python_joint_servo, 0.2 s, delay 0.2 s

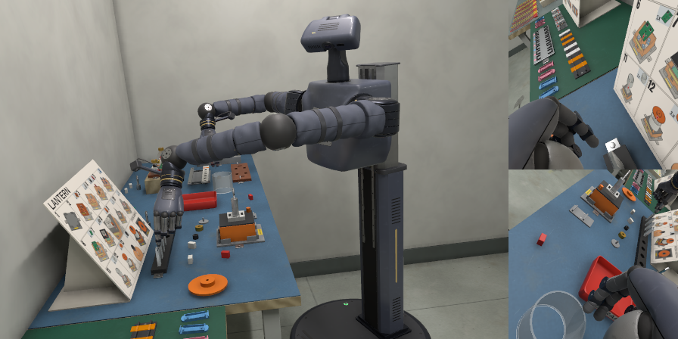R joints 104 103 -104 105 122 -77 -72, 347 -454 120, 0 0 -100, 33 94 0, 30, tips 15 24 124, 23 69 125, 6 69 125, -10 40 66, -22 39 60. L joints 93 5 -109 54 66 -87 127, 708 110 89, 19 -7 -98, -33 -94 0, 16, tips 15 -25 125, 16 -69 125, 6 -43 74, -10 -40 66, -21 -39 60. Torso joints 634. Base. Camera 904 1241 555, -38 -89 -26, -91 41 -9
right.servo_j([1.809, 1.806, -1.816, 1.839, 2.126, -1.343, -1.262])
right.gripper.move(0.030)
right.move_thumb(0.015, 0.024, 0.124)
right.move_index(0.023, 0.069, 0.125)
right.move_middle(0.006, 0.069, 0.125)
right.move_ring(-0.010, 0.040, 0.066)
right.move_little(-0.022, 0.039, 0.060)
left.servo_j([1.621, 0.088, -1.904, 0.937, 1.153, -1.517, 2.210])
left.gripper.move(0.016)
left.move_thumb(0.015, -0.025, 0.125)
left.move_index(0.016, -0.069, 0.125)
left.move_middle(0.006, -0.043, 0.074)
left.move_ring(-0.010, -0.040, 0.066)
left.move_little(-0.021, -0.039, 0.060)
torso.move(0.634)
base.move(0.000, 0.000, 0.000)

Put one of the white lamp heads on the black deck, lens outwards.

right.servo_j([1.809, 1.805, -1.817, 1.838, 2.127, -1.343, -1.262])
right.move_index(0.024, 0.068, 0.125)
right.move_little(-0.021, 0.039, 0.060)
left.servo_j([1.554, 0.041, -1.911, 0.829, 1.120, -1.465, 2.193])
left.gripper.move(0.015)
left.move_index(0.015, -0.069, 0.125)
left.move_ring(-0.010, -0.041, 0.065)
